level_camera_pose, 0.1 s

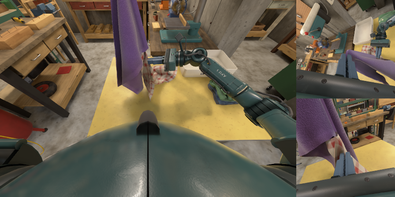R 8 287 427, -96 21 19, 20 0 98, 2. L -90 -47 395, 63 47 61, 1 79 -61, 3. Base. Head 0 54. Camera 1323, 0 81 58, 100 0 0
R502572357404521519520500598002 L478488349563547561501579439003 B500500500 E500500

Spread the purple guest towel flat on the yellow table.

R502572357404522519520501598000 L478488349564547561501579439000
